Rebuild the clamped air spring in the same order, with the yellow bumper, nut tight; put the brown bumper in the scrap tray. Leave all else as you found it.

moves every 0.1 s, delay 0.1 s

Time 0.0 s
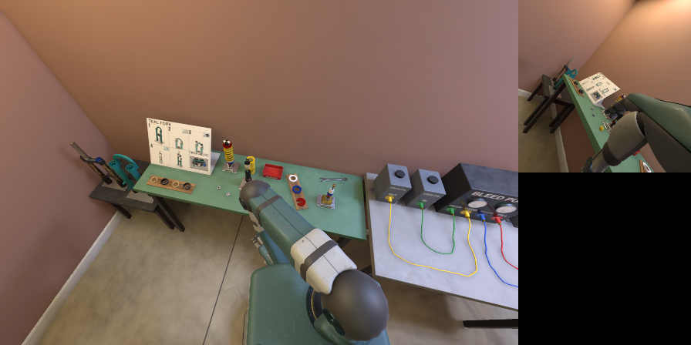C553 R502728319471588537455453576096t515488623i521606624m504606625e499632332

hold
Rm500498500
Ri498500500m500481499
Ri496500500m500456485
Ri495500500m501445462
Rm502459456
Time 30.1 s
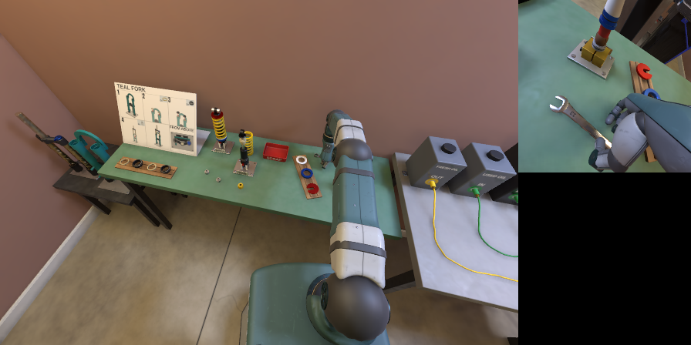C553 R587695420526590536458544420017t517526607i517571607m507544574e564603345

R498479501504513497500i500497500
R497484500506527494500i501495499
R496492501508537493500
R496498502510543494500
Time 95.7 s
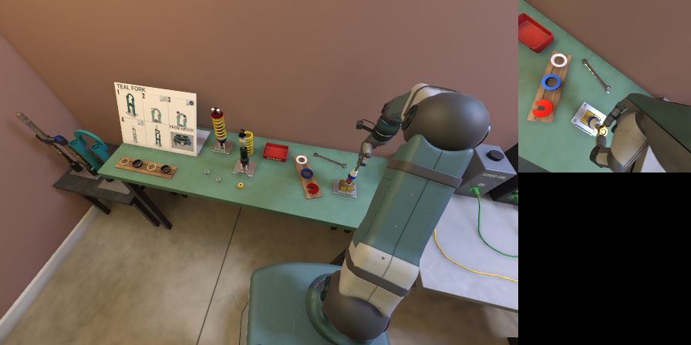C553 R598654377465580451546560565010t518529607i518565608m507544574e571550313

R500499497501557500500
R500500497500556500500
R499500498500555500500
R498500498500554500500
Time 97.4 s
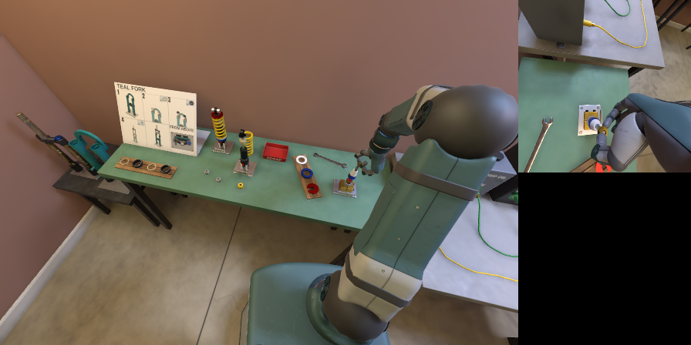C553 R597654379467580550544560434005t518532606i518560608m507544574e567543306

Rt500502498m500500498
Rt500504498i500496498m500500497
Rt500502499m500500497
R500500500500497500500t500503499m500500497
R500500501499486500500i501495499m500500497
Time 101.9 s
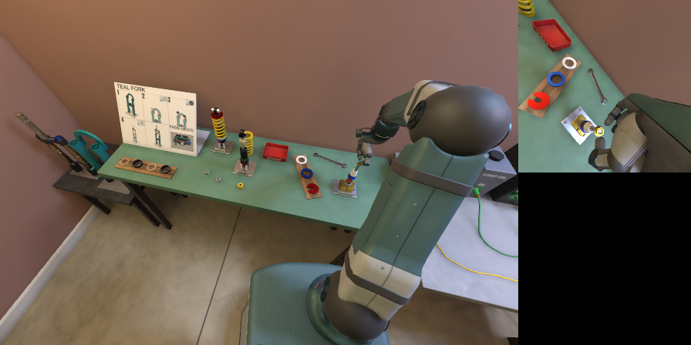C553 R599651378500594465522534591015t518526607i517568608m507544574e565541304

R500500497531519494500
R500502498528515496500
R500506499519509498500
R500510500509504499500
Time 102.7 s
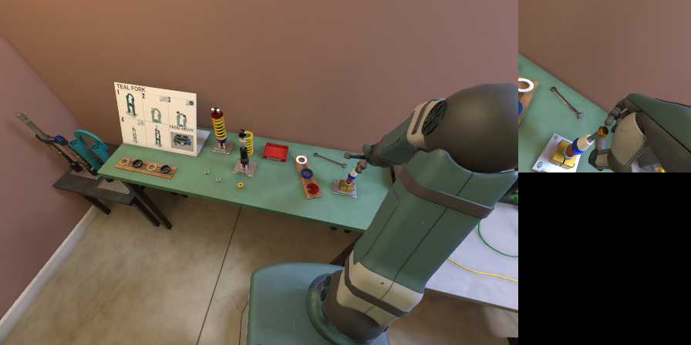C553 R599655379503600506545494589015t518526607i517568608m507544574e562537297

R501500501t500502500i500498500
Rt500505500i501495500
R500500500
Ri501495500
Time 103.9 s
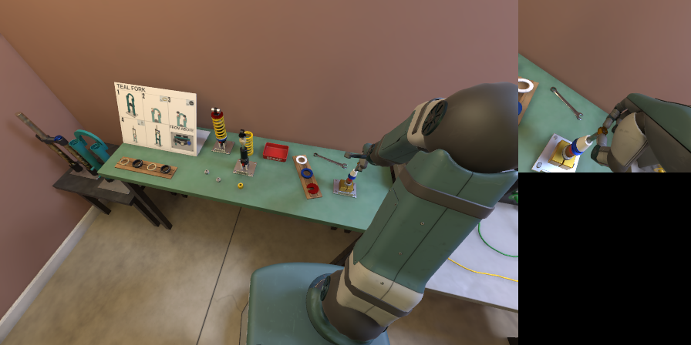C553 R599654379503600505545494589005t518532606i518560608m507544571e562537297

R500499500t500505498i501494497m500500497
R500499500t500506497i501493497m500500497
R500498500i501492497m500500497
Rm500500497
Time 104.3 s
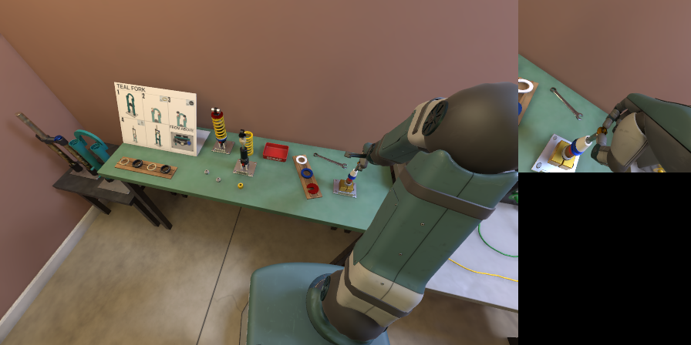C553 R599654379503600505545494589005t518532607i518559608m507544567e562537296

R500498500
R500498500i502492496m500500497
R500495500
R500491500
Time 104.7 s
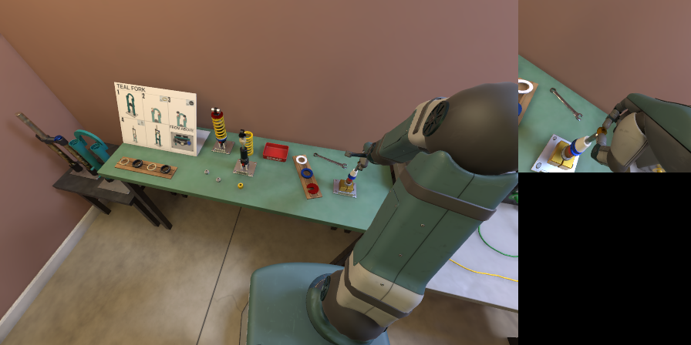C553 R599652379503600505545494589005t518532607i519559609m507544564e562536295

R500489500m500501499
R500491500
R500495500
hold
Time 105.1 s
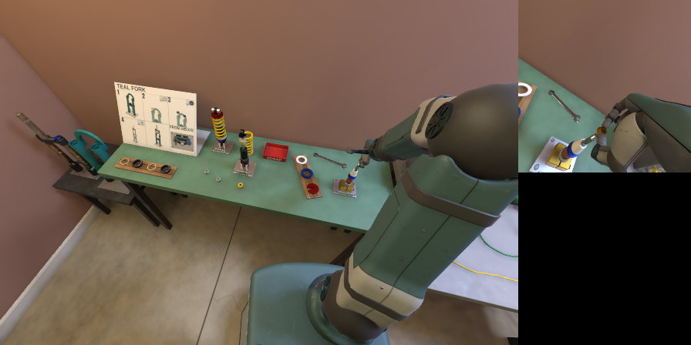C553 R599649379503600506545494589005t518532607i519559609m507545563e560535293

hold
R505500491500502500500
R511502481500504500500
R516512474500506500500
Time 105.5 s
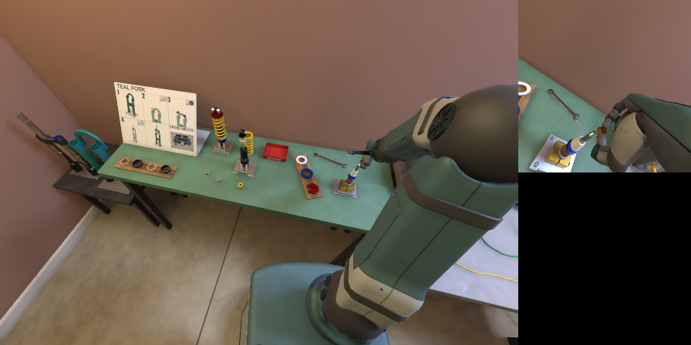C553 R601649375503600505547494588005t518532607i519559609m507545563e561534291

R518523471500507500500
R516536476500506500500
R512545483500504500500
R509549487500503500500
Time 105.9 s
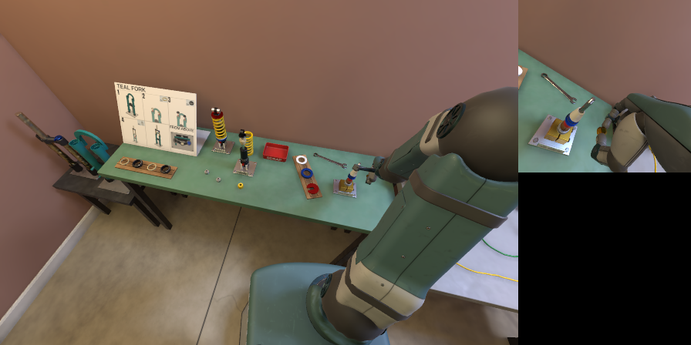C553 R607663365503600505555494583005t518532607i519559609m507545563e567538297

R509550487500503500500
R508549486500503500500
R508548487500503500500
R506544491
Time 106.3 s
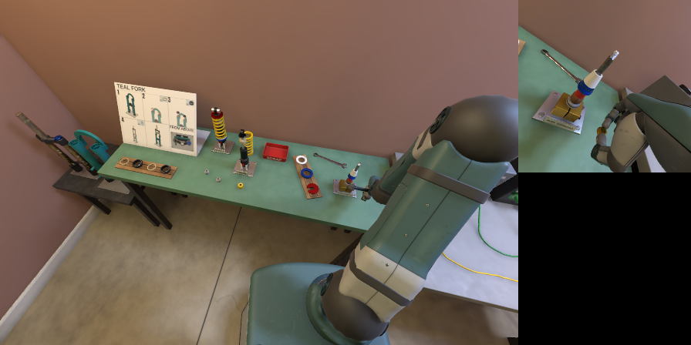C553 R610685360503600505559494581005t518532607i519559609m507545563e579550309

R503538495500501500500
R502527498
R501517499
R500508499
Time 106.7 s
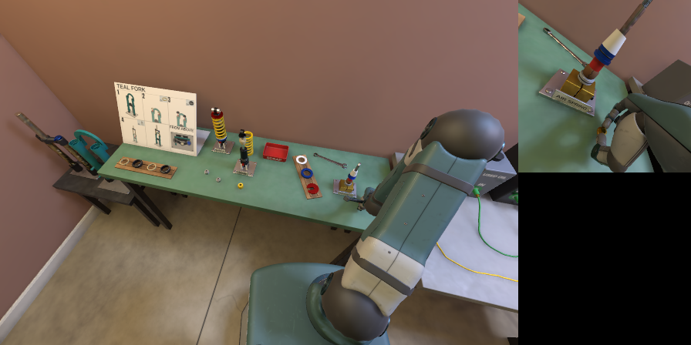C553 R611697358503600505560494580005t518532607i519559609m507545563e585560316

hold
hold
hold
Rt500503499i500496498
Rt500499500i500499500
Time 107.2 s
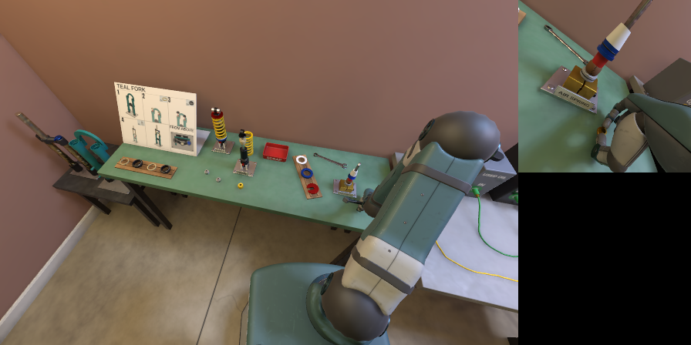C553 R611698358503600505559494580005t518532607i519559609m507545563e585561317

Rt500497501i500502500
Rt500496500i500505500
Rt499494501i499509500m500499503
Rt500496500i499507499m500499506
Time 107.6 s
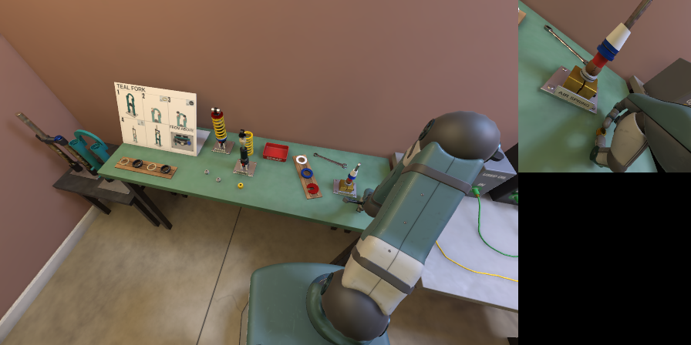C553 R611698358503600505559494580012t518528608i518564609m507544564e585561317

Rt499499499i499504499m500500506
Rm499500506
Rm499500505
Rm500500504
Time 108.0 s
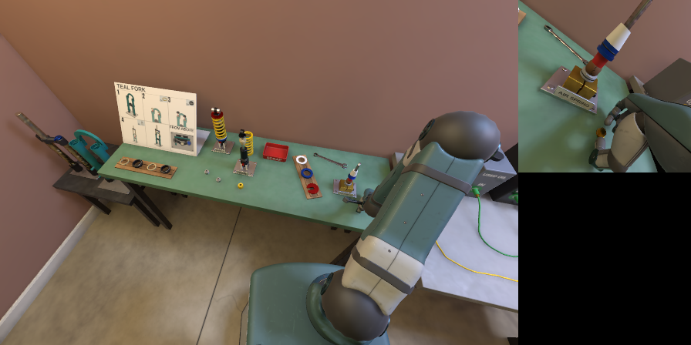C553 R611698358503600505559494580015t517526607i518568608m506544571e585561317

R500495500
R500486500
R500480500m500500501
R500480500
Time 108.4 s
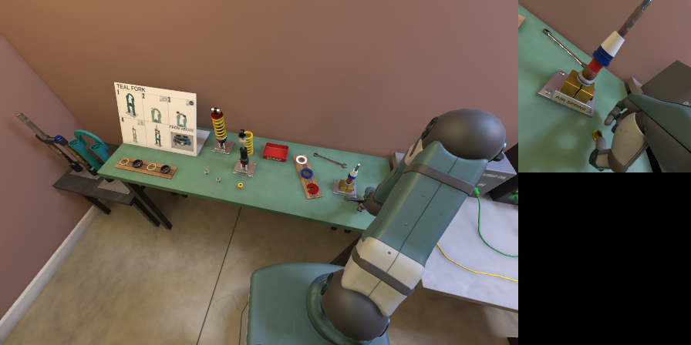C553 R611693358504600505559494580015t517526607i517568608m506544574e583557314

R500486500
hold
hold
R501500500
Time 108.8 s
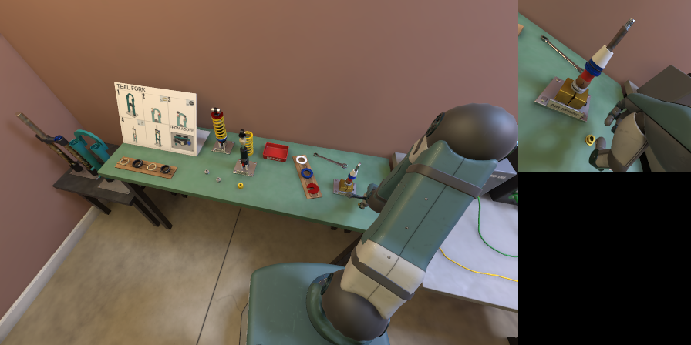C553 R611689358503600505559494580015t517526607i517568608m506544574e581554312

hold
Rt500499501i499501502
Rt501494509i498508511
Rt501483516i497522516
Rt500470516i499530513
Rt498472508i500524505
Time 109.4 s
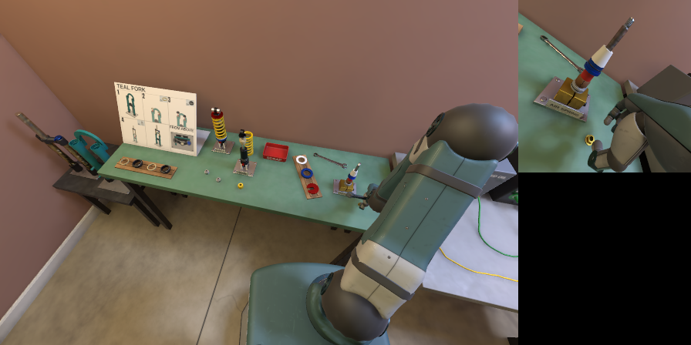C553 R611689358503600505560494580035t518515620i514585623m506544574e581554312

Rt498479500
Rt498490497i501506498
Rt499495499
hold
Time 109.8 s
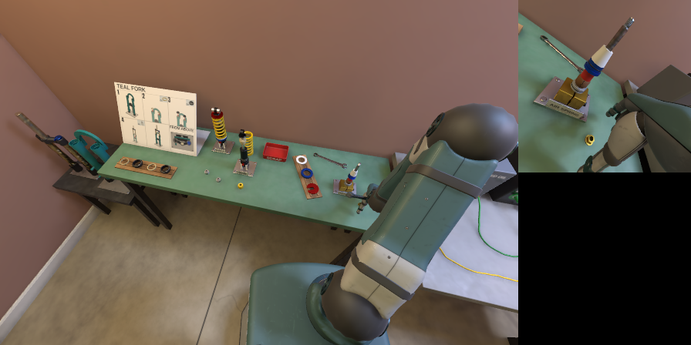C553 R611689358503600505560494580069t516489623i515603625m506544574e581554312

Ri500503499
hold
R499499500t500506501i500497500
R498492503502503502500t500516502i500487501
R496484506505506504500t500516501
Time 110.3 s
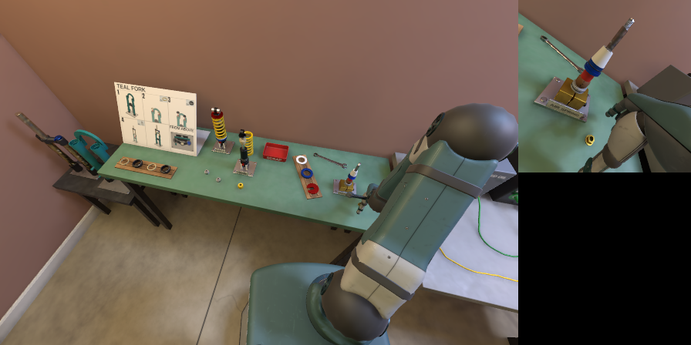C553 R611688359502600506561494579061t515495624i516597626m506544574e581553311

R493473510508511508500t500512500i500492499
R490464514511514511500t500510500i500492499
R488459517513516513500t500512500i500490500
R488457517513516514500t500510500i500489500
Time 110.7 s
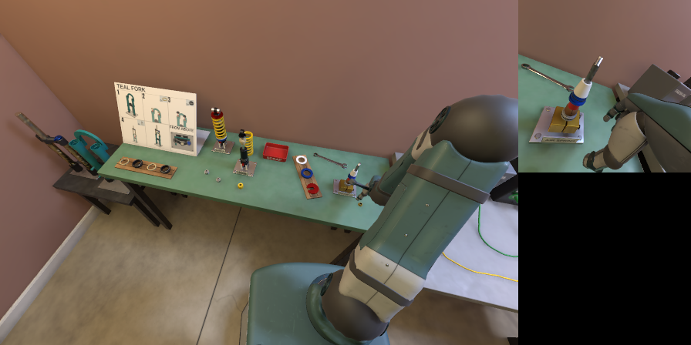C553 R607674365491597522576493565038t515511625i516584626m506544574e573544304

R488457517513516514500t500503500i500497500m500500499
R488459517513515514500i500498500m500499500
R488480518510510511500i500499500m500499500
R489506519505504506500t500504499i500494499m500500499
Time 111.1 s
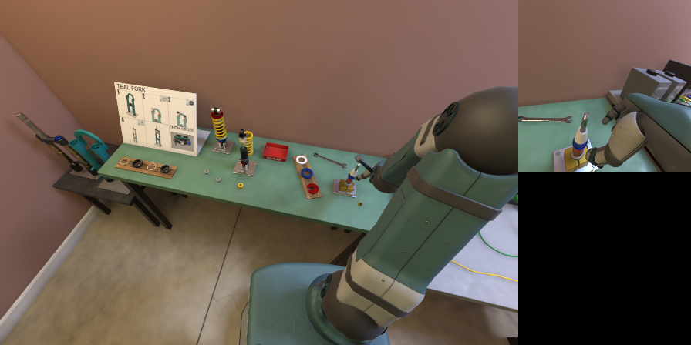C553 R602658373479589542588499547032t515514625i516579626m506543574e566538297

R492518517502500503500t500500499i500499500m500501500
R494517511t500505499i500495499
R496510504500499500500t500501500i500499500m500500501
Rt500505500i500495500m500500499
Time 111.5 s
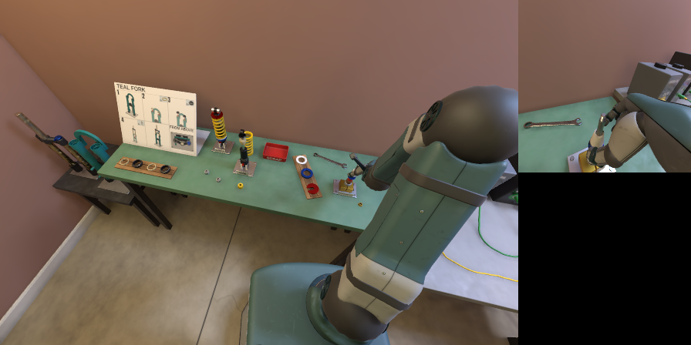C553 R599665378477587543588501547026t516518624i516574625m506544574e568542304

Rt500500501i500502501m500500501
R500500500
Rt499502500i499497500m500500501
Rt500505500i500494500
Rt500505500i500494500
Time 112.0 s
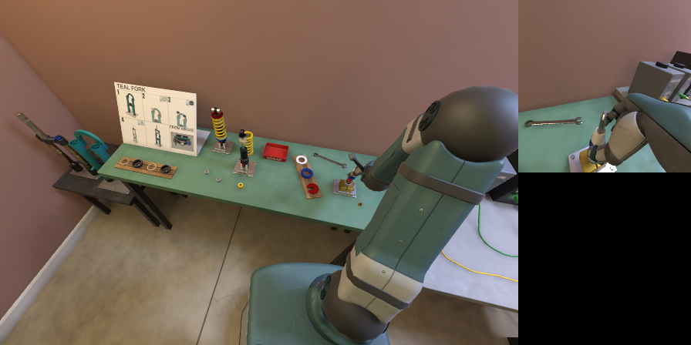C553 R599665378477587543588500547022t515520624i515571626m506544575e568542304

Rt500505500i500494500
Rt500505500i500494500
Rt500504500i500494500
Rt500505500i500494500
